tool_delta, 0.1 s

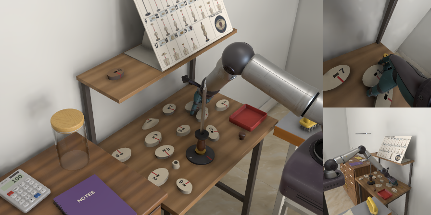R 141 1054 1427, -30 95 8, 25 0 97, 62, tips 15 -6 124, 15 100 126, 7 43 74, -10 40 66, -22 39 60. Base. Camera 1070, 0 60 80, 100 0 0

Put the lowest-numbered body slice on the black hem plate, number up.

R500500500500500500492t500506500i500494500m500500499r500500500l500500499 B500500500
